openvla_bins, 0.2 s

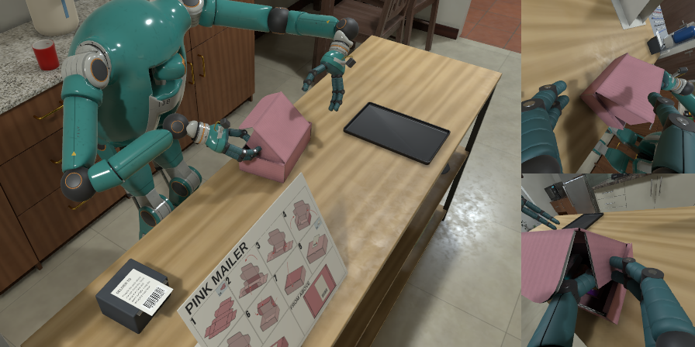R -17 -75 1406, 92 23 31, -2 82 -57, 0, tips 0 -7 146, 12 9 147, -12 11 146. L 185 -237 1501, -37 92 -11, -73 -36 -58, 116, tips 0 67 145, 12 -66 147, -12 -66 147. Base. Camera 995, 0 -74 -68

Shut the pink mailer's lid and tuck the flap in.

128 128 128 128 128 128 1 128 128 128 128 128 128 128 128 128 121 146 123 129 128 129 235 128 128 128 128 128 128 128 128 128 128 128 128
